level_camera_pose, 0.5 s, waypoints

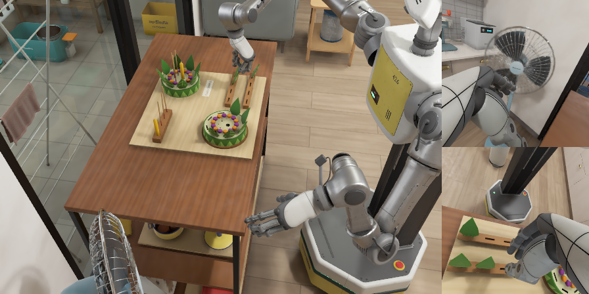R 42 1010 1399, -32 93 20, 76 37 -53, 15, tips 16 35 134, 26 66 136, 7 66 135, -10 43 71. L 92 927 643, -58 68 45, 67 9 73, 104, tips 9 10 133, 25 -112 135, 7 -113 135, -11 -113 131. Camera 1155, -2 73 69, 100 3 0
R510752600468593520576537447015t500500500i500500500m500500500r500500500 L523732411442568545567509573104t500500500i500500500m500500500r500500500

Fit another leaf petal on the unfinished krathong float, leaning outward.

R517757621462592508590539480015r500500499
